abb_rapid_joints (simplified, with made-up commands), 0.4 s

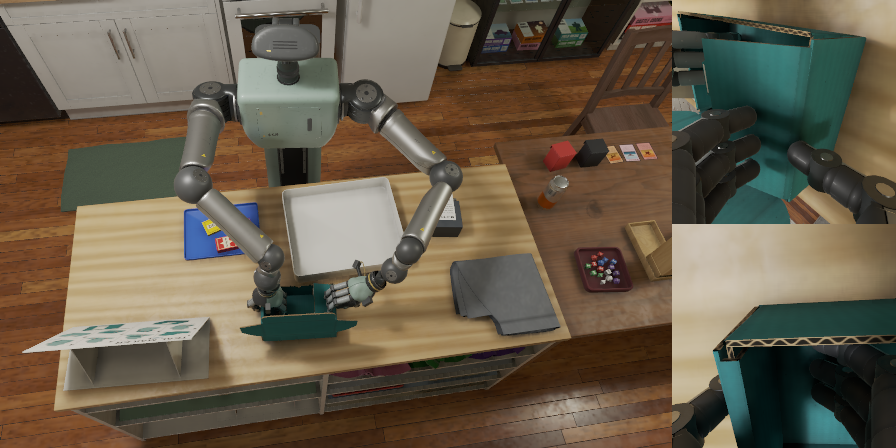R joints 103 8 -124 74 -65 18 64, 609 -86 23, 2 -6 -100, -3 100 -7, 39, tips 0 -30 145, 23 29 146, 0 27 146, -23 28 146. L joints 75 47 -79 85 -55 19 44, 632 129 89, 16 -69 -70, -1 71 -71, 20, tips 0 12 138, 23 -29 147, 0 -26 146, -23 -25 146. Torso joints 685. Base. Camera 1189 32 1584, -49 7 -87, 6 100 4
T_ROB_R: MoveAbsJ [102.8,7.6,-124.3,73.5,-64.7,18.4,64.4], v10, fine, tool0;
T_ROB_R: g_MoveTo 39.3;
T_ROB_R: Set_thumb [0.0,-29.7,144.6];
T_ROB_R: Set_index [23.0,28.6,146.4];
T_ROB_R: Set_middle [0.0,27.3,146.3];
T_ROB_R: Set_ring [-23.0,28.1,146.5];
T_ROB_L: MoveAbsJ [75.5,47.2,-78.5,85.0,-54.6,19.4,44.4], v10, fine, tool0;
T_ROB_L: g_MoveTo 19.8;
T_ROB_L: Set_thumb [0.0,11.9,138.3];
T_ROB_L: Set_index [23.0,-29.2,146.6];
T_ROB_L: Set_middle [0.0,-25.5,146.5];
T_ROB_L: Set_ring [-23.0,-25.5,146.1];
Set_torso [685.4];
Set_base [0.0,0.0,0.0];

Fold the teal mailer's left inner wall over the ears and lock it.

T_ROB_R: MoveAbsJ [102.1,7.2,-124.8,73.7,-64.4,17.0,65.1], v20, fine, tool0;
T_ROB_R: g_MoveTo 39.9;
T_ROB_R: Set_thumb [0.0,-30.2,144.5];
T_ROB_R: Set_index [23.0,41.8,149.5];
T_ROB_R: Set_middle [0.0,27.7,146.4];
T_ROB_R: Set_ring [-23.0,28.4,146.6];
T_ROB_L: MoveAbsJ [72.2,47.2,-77.9,83.9,-51.1,21.2,43.3], v40, fine, tool0;
T_ROB_L: g_MoveTo 21.2;
T_ROB_L: Set_thumb [0.0,19.3,143.2];
T_ROB_L: Set_index [23.0,-22.2,145.8];
T_ROB_L: Set_middle [0.0,-20.9,145.3];
T_ROB_L: Set_ring [-23.0,-21.6,145.9];
Set_torso [684.5];
Set_base [0.0,0.2,0.0];
